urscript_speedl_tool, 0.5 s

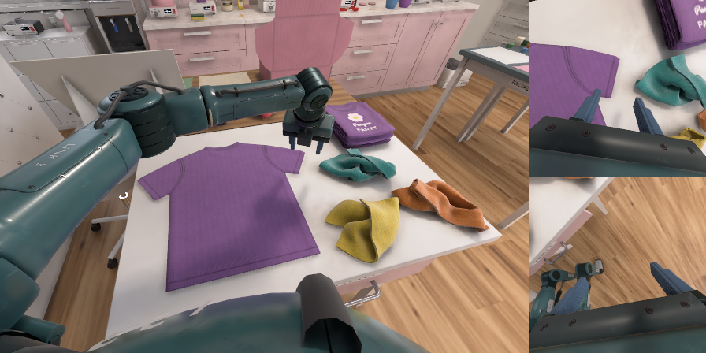R 491 350 105, 0 100 0, 98 0 -20, 110. L 111 393 493, 11 93 34, 96 -1 -29, 58. Base. Head 11 46. Camera 1294, 0 72 70, 100 0 0

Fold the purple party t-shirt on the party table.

speedl(in_tool([0.000, 0.000, 0.000, 0.00, 0.00, 0.00]), a=5) # right
rq_move(0) # right
speedl(in_tool([0.051, -0.036, 0.140, -0.01, 0.20, 0.03]), a=5) # left
rq_move(140) # left
set_base([0.000, 0.000, 0.000])
set_head([0.00, 0.00])
